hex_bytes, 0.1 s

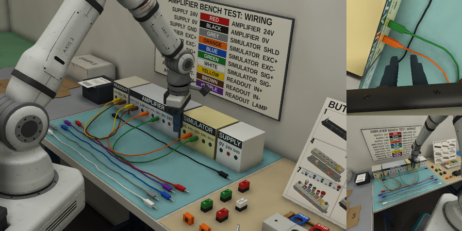R 40 610 1329, 2 100 9, -32 9 -94, 20. Base. Camera 700, 2 40 92, 100 -4 0

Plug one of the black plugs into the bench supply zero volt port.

90988A7F481081A8D4D1F800800800
